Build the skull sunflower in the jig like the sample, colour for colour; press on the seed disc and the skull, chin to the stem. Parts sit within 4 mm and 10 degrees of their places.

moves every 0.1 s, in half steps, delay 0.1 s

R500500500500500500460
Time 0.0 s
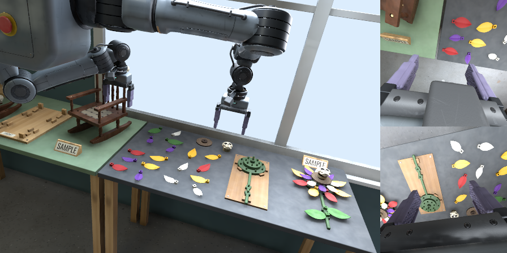C527 R551617481500600500404500527094e545519414 L439620519500600500596500473094e366596477

R500500500500500500460 L492502499
R500500500500500500460 L479506494
L463512490
R500500500500500500460 L444518483
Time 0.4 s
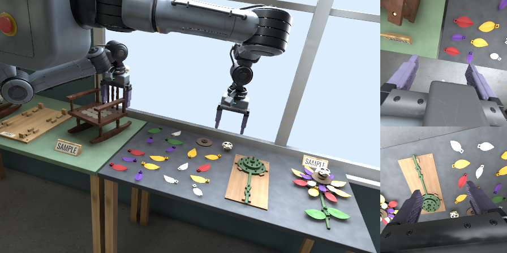C527 R551617481500600500404500527077e545519414 L436621519500600500596500473094e364596476

R500500500500500500460 L426524479
R498500500500500500472 L411528477
L405528473e420514444
L403528471
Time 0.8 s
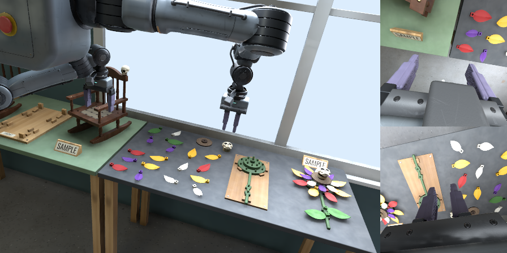C527 R551617481500600500404500527027e545519414 L419626514500600500596500473094e349600469

L405526473
L403524475
L403522473
L403522471
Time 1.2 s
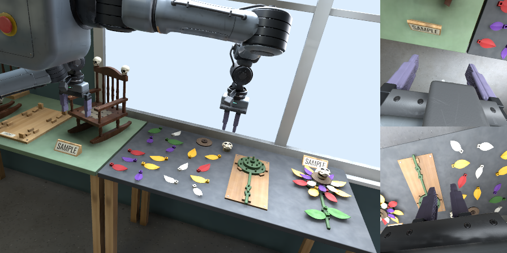C527 R551617481500600500404500527027e545519414 L397632508500600500596500473094e331601455

L413520476
L426516481
R502500500 L444510485
L463508490
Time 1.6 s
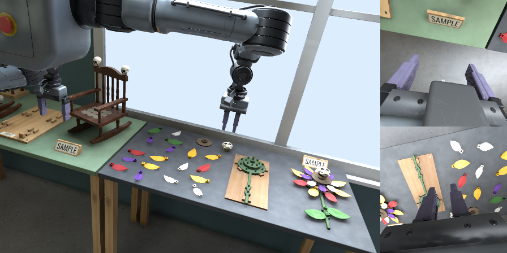C527 R551617481500600500404500527027e545519414 L379635503500600500596500473094e318596440

L481504496
L494500499
hold
hold
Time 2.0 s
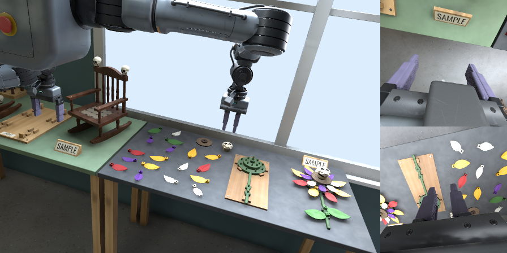C527 R551617481500600500404500527027e545519414 L375636502500600500596500473094e315594436

hold
B502499504
B507496516
B513492531
L502500504 B520489546
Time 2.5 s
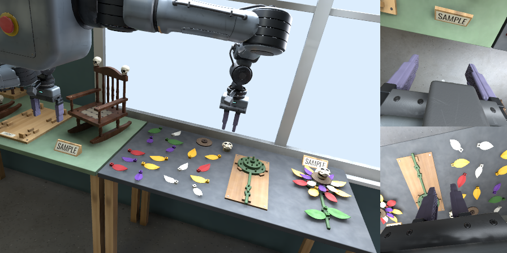C527 R551617484500600500403500526027e547519418 L374636502500600500597500475094e316594435

B525487557
B528485564
B530484567
B530484568
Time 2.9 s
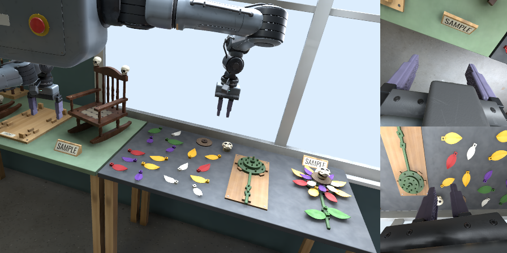C527 R548617518500600500400500509027e555519451 L371636506500600500600500491094e325594430

B528485564
B525487556
B520490546
B514493533
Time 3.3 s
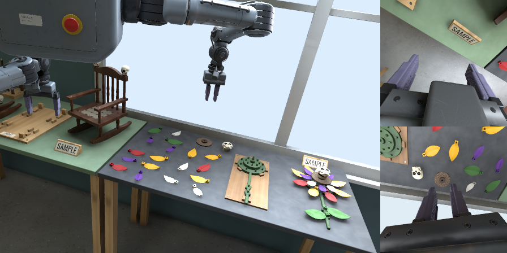C527 R537617557500600500401500489027e557519492 L366636510500600500599500511094e336594426

B506496517
hold
hold
hold
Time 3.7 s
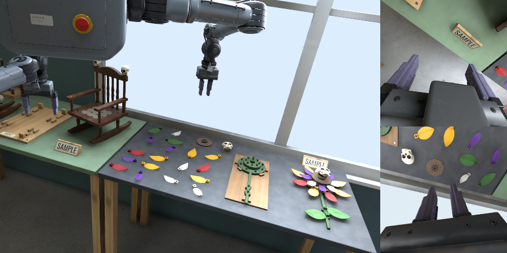C527 R532617568500600500401500483027e556519505 L364636511500600500599500517094e339594425

hold
hold
hold
R500504500 L500504500
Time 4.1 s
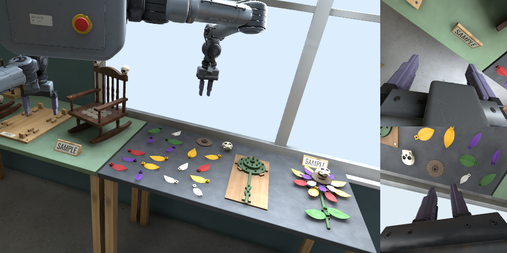C527 R532617568500600500401500483027e556519505 L364636510500600500599500517094e339594425

R500516500e500516500 L500516500e500516500
R500532500e500534500 L500532500e500534500
R500544500e500542500 L500544500e500542500
R500550500e498542502 L500550500e502540498
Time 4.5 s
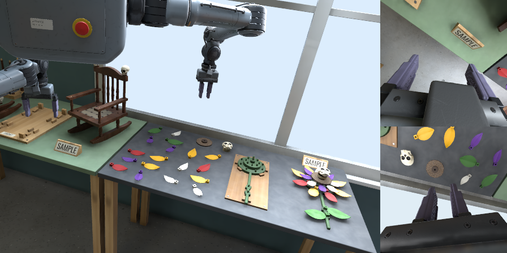C527 R532621568500600500401500483027e556523505 L364640510500600500599500517094e339598425

R500546500e500540502 L500546500e502540498
R500542500e500540500 L500542500e500540500
R500538500e500540500 L500538500e500540500
R500538500e500540500 L500538500e500540500
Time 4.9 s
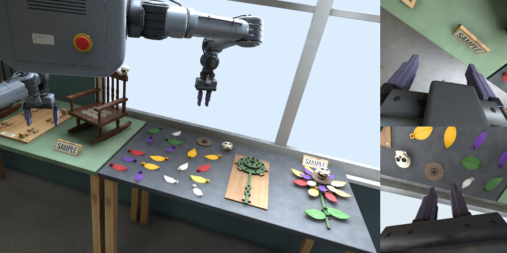C527 R532631568500600500401500483027e556532505 L364651510500600500599500517094e339607425

R500534500e500540498 L500534500e498540500
R500524500e502534496 L500524500e496538502
hold
hold
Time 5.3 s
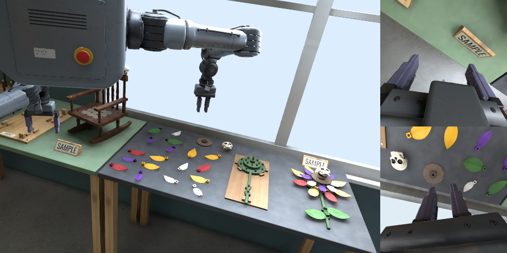C527 R532639568500600500401500483027e556541505 L364658510500600500599500517094e339616425

hold
hold
hold
R489508495500498500500
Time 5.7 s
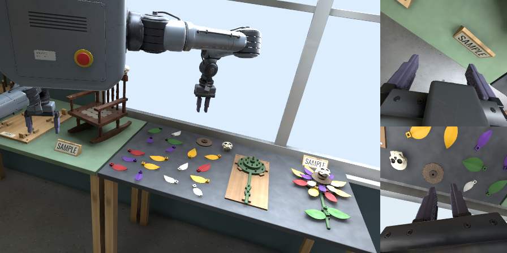C527 R532638568500600500401500483027e556541505 L364658510500600500599500517094e339616425

R477514490500494500500
R460520482500486500500
R445524475500478500500
R433530468500470500500
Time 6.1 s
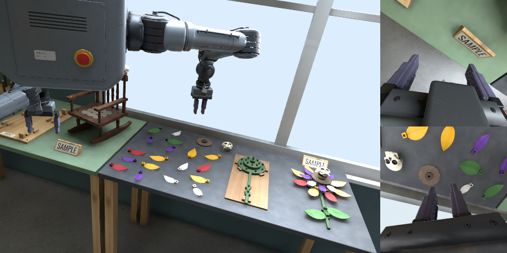C527 R527641565500600500403500478027e556541505 L364658510500600500599500517094e339616425

R424532465500466500500
R420534464500464500500
R418532464500462500500
R418532464500462500500
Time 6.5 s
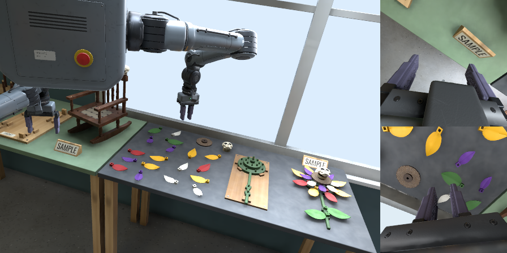C527 R511648558500600500411501454027e554544510 L364658510500600500599500517094e339616425

R418534464500464502500
R420536464500464502500
R420534464500464500500e463524554
R420534464500464500500e456524559
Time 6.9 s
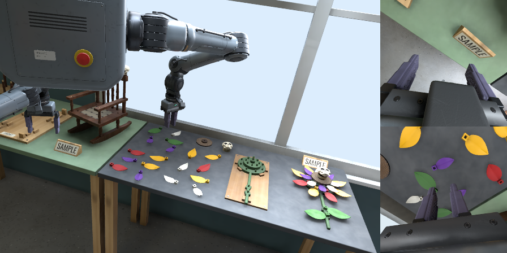C527 R492656550500600500428500431027e548548519 L364658510500600500599500517094e339616425

R420536466500464500500
R420540462500464500500
R418542462500464500500
R418544464500464500500
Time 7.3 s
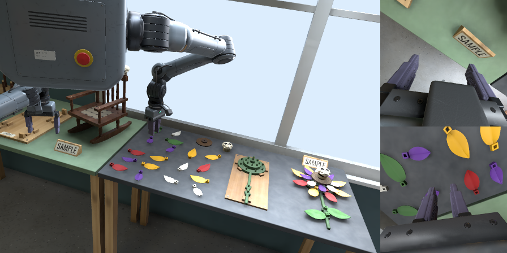C527 R475664542500600500450501413027e537556533 L364658511500600500599500517094e339616425

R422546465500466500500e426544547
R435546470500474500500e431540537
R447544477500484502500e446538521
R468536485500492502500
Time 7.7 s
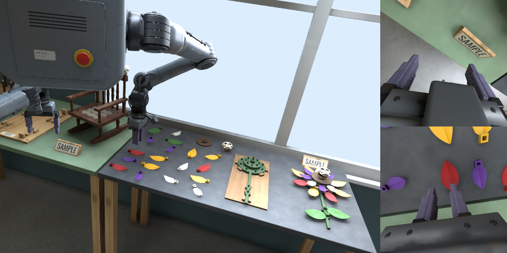C527 R458674534501600500473501404027e521566543 L364658511500600500599500517094e339616425

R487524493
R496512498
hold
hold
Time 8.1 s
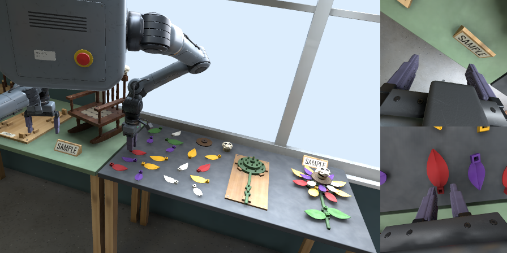C527 R453680532500600501477501403027e516571544 L364658510500600500599500517094e339616425

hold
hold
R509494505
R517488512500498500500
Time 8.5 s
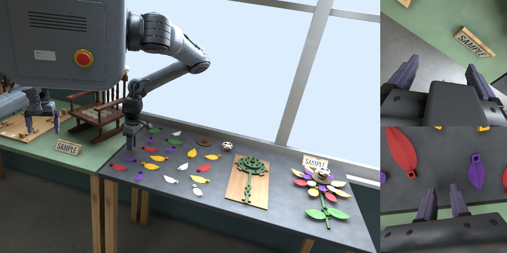C527 R453680532500600501477501403027e516571544 L364658510500600500599500517094e339616425

R534488523500494500500
R549492531500492500500
R554500535500492500500
R550508533500492498500
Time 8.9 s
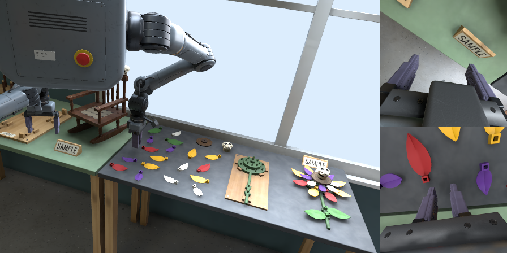C527 R460678537500600501480500402027e522566542 L364658510500600500599500517094e339616425

R534512523
R519512512500498500500
R506508503
hold
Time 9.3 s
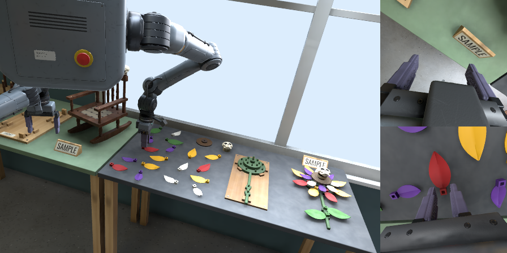C527 R468680542500600500484500401027e527564539 L364658510500600500599500517094e339616425

hold
R498510502
R498520502e488508505
R498520500e490506505
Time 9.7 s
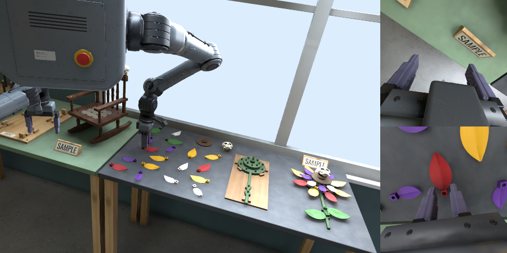C527 R468681542500600500484500401027e527565539 L364658510500600500599500517094e339616425

R500514502e494504503
R502508500
hold
hold
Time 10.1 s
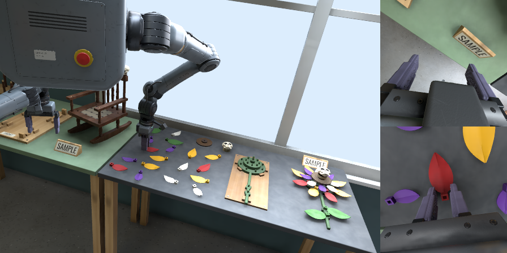C527 R468685542500600500484500401027e525566539 L364658510500600500599500517094e339616425

R500500500500500500482
hold
hold
hold
hold
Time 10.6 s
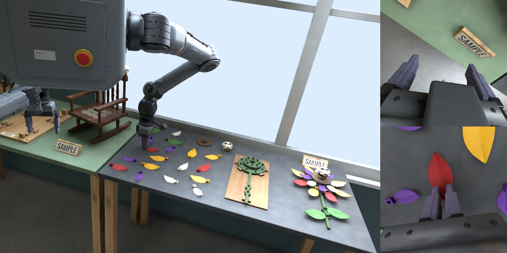C527 R468685542500600500484500401013e525566539 L364658510500600500599500517094e339616425

hold
R500498500500500500496
R504488500500500500504
R514476497500502500500
R537472490500508500500
R561474484500514500500
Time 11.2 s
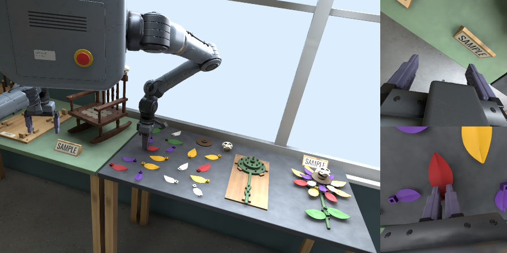C527 R469682542500600500484500401013e527564539 L364658511500600500599500517094e339616425

R582476478500522500500
R594478475500528500500
R600482474500530500500
R600484474500530500500
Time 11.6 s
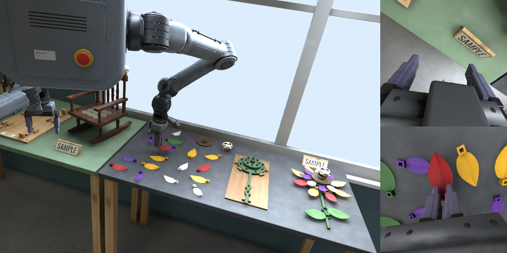C527 R486676538500600500468501405013e542558526 L364658510500600500599500517094e339616425

R600486474500530500500
R600488472500530500500
R600490472500532500500
R600490474500532500500
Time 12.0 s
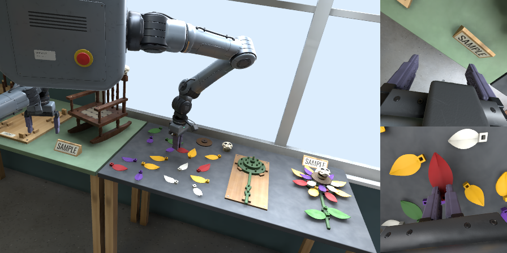C527 R509673532500600500447500415013e555549506 L364658510500600500599500517094e339616425

R600492476500530500500
R602492474500530500500
R602494474500530500500e510476435
R600494474500530500500e506480443
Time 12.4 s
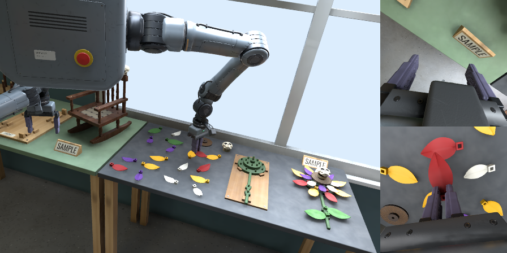C527 R531671526500600500428500430013e560542490 L364658510500600500599500517094e339616425

R600496474500530500500e505482451
R600496474500532500500e504486463
R600498474500532498500e503494470
R602500474500530498500
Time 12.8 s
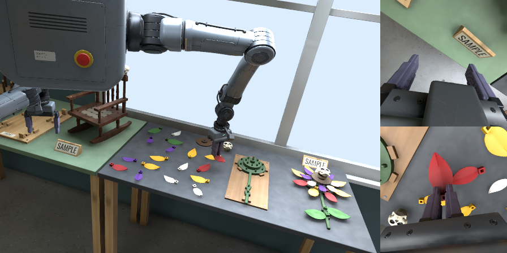C527 R554670520500600500414500450013e561538479 L364658510500600500599500517094e339616425

R600502474500530500500
R602502474500530500500
R602504474500530500500
R598508474500530498500e499502528
